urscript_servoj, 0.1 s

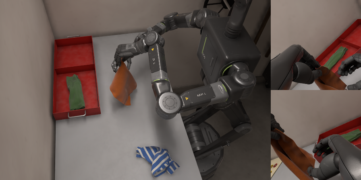R joints 26 52 -39 115 48 -19 84, 487 -108 197, 19 93 -31, 98 -17 8, 38, tips 15 20 125, 21 73 126, 4 73 126, -13 73 121, -28 75 109. L joints 86 12 -72 106 37 -92 70, 492 -69 313, 30 -8 -95, -92 22 -31, 0, tips 16 -38 125, 21 -52 126, 4 -47 125, -12 -47 121, -28 -49 109. Torso joints 361. Base. Camera 555 841 1234, -9 -61 -79, -99 15 0
servoj([0.4558, 0.9006, -0.6870, 2.0035, 0.8300, -0.3355, 1.4601]) # right
rq_move(155) # right
set_thumb([0.015, 0.020, 0.125]) # right
set_index([0.021, 0.073, 0.126]) # right
set_middle([0.004, 0.073, 0.126]) # right
set_ring([-0.013, 0.073, 0.121]) # right
set_little([-0.028, 0.075, 0.109]) # right
servoj([1.5045, 0.2162, -1.2571, 1.8540, 0.6455, -1.6005, 1.2216]) # left
rq_move(255) # left
set_thumb([0.016, -0.038, 0.125]) # left
set_index([0.021, -0.052, 0.126]) # left
set_middle([0.004, -0.047, 0.125]) # left
set_ring([-0.012, -0.047, 0.121]) # left
set_little([-0.028, -0.049, 0.109]) # left
set_torso([0.361])
set_base([0.000, 0.000, 0.0000])

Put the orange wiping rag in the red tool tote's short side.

servoj([0.4170, 0.8189, -0.6359, 2.0250, 0.7272, -0.4144, 1.4974]) # right
rq_move(154) # right
set_thumb([0.015, 0.021, 0.125]) # right
set_middle([0.004, 0.072, 0.125]) # right
servoj([1.5049, 0.2152, -1.2573, 1.8536, 0.6451, -1.6012, 1.2220]) # left
set_thumb([0.021, -0.079, 0.100]) # left
set_index([0.019, -0.026, 0.113]) # left
set_middle([0.005, -0.036, 0.118]) # left
set_little([-0.028, -0.050, 0.109]) # left
set_base([0.000, 0.000, -0.0001])
